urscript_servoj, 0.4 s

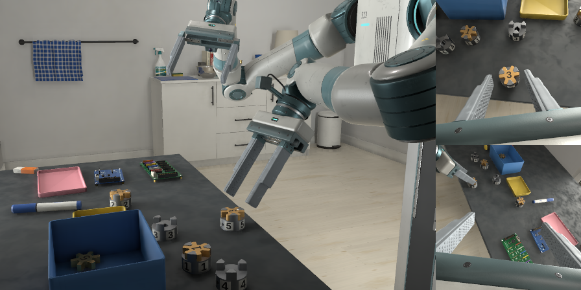R joints 52 34 -30 130 -107 88 0, 561 -72 262, 37 66 -66, 92 -37 13, 128. L joints 68 49 -92 141 -149 106 111, 517 269 62, 57 25 -79, 40 -91 0, 60. Torso joints 681. Camera 685 1033 345, -15 -96 -23, -99 16 0
servoj([0.9119, 0.5970, -0.5313, 2.2617, -1.8716, 1.5301, 0.0072]) # right
rq_move(0) # right
servoj([1.1830, 0.8584, -1.5985, 2.4684, -2.5983, 1.8464, 1.9426]) # left
rq_move(136) # left
set_torso([0.681])

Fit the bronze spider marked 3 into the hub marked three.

servoj([1.1610, 0.8565, -1.6124, 2.4427, -2.6306, 1.8226, 1.9379]) # left
